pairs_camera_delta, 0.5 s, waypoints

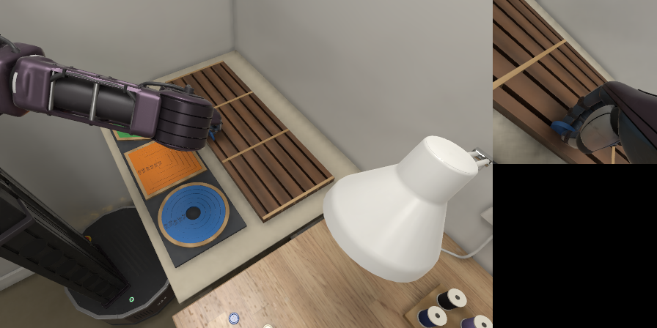R -110 -100 884, 1 58 82, 85 -44 30, 5, tips 12 30 104, 20 48 106, 6 47 106, -8 33 55, -18 33 50. Base. Camera 1567, -1 -58 -82

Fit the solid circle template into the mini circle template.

position x=+0 y=-6 z=-9 grip=-5 thumb thumb_x=+1 thumb_y=+11 thumb_z=-4 index index_x=-2 index_y=-6 index_z=-2 middle middle_x=-1 middle_y=-5 middle_z=-3 ring ring_x=+0 ring_y=+0 ring_z=-3 little little_x=+1 little_y=+0 little_z=-2
